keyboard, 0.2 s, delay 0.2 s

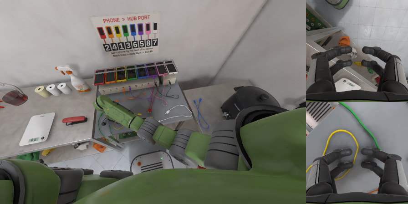R -277 734 292, 0 100 0, -94 0 34, 18, tips 18 -17 131, 18 17 131, -18 17 130, -18 -17 130. L -570 632 -41, 0 100 0, -55 0 -84, 21, tips 18 18 131, 18 -18 130, -18 -19 130, -18 19 131. Base. Camera 735, 0 85 53, 100 0 0

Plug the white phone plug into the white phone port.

R> x2 L> x1
